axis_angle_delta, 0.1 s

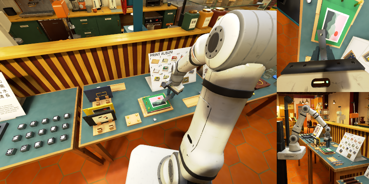R 493 20 97, 1 0 -100, 69 72 0, 23. Base. Head 9 49. Camera 1 162 667, 65 10 -75, 16 -99 0

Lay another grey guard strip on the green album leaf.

position: -1.4 4.4 0.6; rotation: 0.00 0.02 1.00 19.5; gripper: 0.0
base: 0.0 0.0 0.0
